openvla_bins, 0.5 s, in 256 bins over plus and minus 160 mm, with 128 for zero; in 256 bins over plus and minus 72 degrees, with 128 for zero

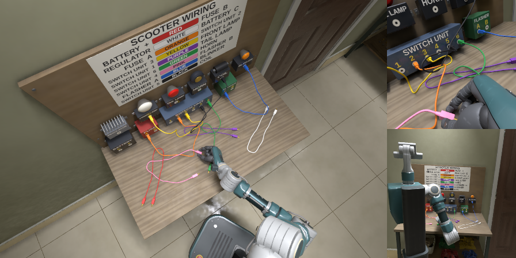R 35 115 1136, -75 -2 66, 31 -89 32, 2, tips 15 34 125, 16 59 127, 6 44 74, -10 40 66, -21 39 59. Base. Camera 1127, 0 -34 -94

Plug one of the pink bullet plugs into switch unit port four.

128 127 124 128 128 128 1 131 150 118 133 106 117 128 128 124 128 128 124 128 128 124 128 128 128
